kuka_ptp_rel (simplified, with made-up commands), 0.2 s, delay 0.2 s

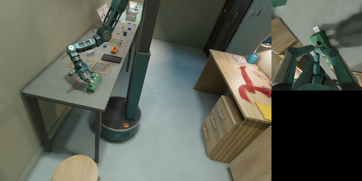R joints -34 19 59 59 -88 108, 275 312 879, -49 10 -87, 26 -93 -25, 10, tips 0 -18 152, 5 3 151, -15 9 151. Torso joints 825. Base. Camera 110 1286 1620, -15 -77 -62, -98 6 16

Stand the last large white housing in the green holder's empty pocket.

PTP_REL {A1 0.01, A2 0.26, A3 -1.92, A4 0.15, A5 1.18, A6 -1.61}
GRIP(0.0)
